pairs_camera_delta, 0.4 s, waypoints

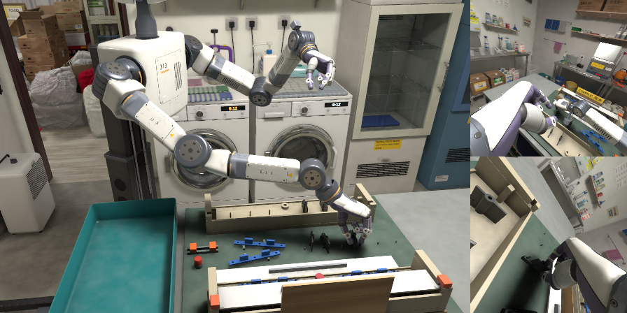R 327 224 993, 11 98 15, 99 -10 -8, 5, tips 15 32 125, 16 62 126, 6 43 74, -10 40 66, -21 39 59. L 248 -216 1117, -30 89 -34, -85 -9 52, 8, tips 15 -30 125, 15 -63 126, 6 -43 74, -10 -41 66, -21 -39 60. Camera 717, -1 -88 -47

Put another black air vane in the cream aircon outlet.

R: position x=+0 y=+0 z=+0 rotation rx=+0.0 ry=-0.1 rz=+0.0 grip=-5 thumb thumb_x=+0 thumb_y=+10 thumb_z=+0 index index_x=+1 index_y=-11 index_z=+0 middle middle_x=-1 middle_y=+0 middle_z=+0 ring ring_x=+0 ring_y=+0 ring_z=+0 little little_x=+1 little_y=+0 little_z=-1 | L: position x=+0 y=+0 z=+0 rotation rx=+0.0 ry=+0.4 rz=+0.2 grip=-1 thumb thumb_x=+1 thumb_y=+0 thumb_z=-1 index index_x=+0 index_y=+0 index_z=+0 middle middle_x=+0 middle_y=+0 middle_z=-1 ring ring_x=+0 ring_y=+0 ring_z=+0 little little_x=+0 little_y=+0 little_z=+0
